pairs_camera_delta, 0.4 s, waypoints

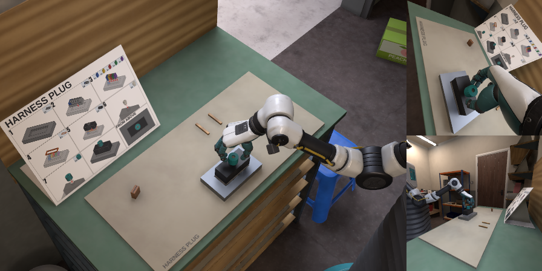R 90 61 1378, -1 59 81, -100 -2 0, 37, tips 15 21 124, 23 72 125, 7 73 125, -10 40 66, -21 39 59. Base. Camera 1247, 1 -60 -80

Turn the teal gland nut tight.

position x=-1 y=+0 z=-1 rotation rx=-0.1 ry=-29.1 rz=-39.1 grip=+1 thumb thumb_x=+0 thumb_y=+0 thumb_z=+0 index index_x=+0 index_y=+0 index_z=+0 middle middle_x=+0 middle_y=+0 middle_z=+0 ring ring_x=+0 ring_y=+0 ring_z=-1 little little_x=+0 little_y=+0 little_z=+0 | base forward=+0 left=+0 turn_left=+0.0
